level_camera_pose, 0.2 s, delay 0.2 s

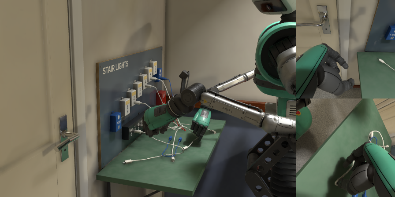R 247 557 1569, -22 96 20, -28 14 -95, 16, tips 15 25 124, 15 68 125, 7 44 72, -10 41 64, -22 39 59. L 27 358 1079, 2 81 59, 100 0 -2, 14, tips 15 -26 124, 15 -67 126, 7 -43 74, -10 -40 66, -21 -39 60. Base. Camera 1389, 0 23 97, 100 -1 0
R562639642478596520472514405016t500500500i500500500m500500500r500500500l500500500 L507590520502581559600500498014t500500500i500500500m500500500r500500500l500500500 B500500500

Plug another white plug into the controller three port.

R560630641489597523447514416015t500501500m500500502r500500502 L507590520502581559600499498014r500499500l501500499
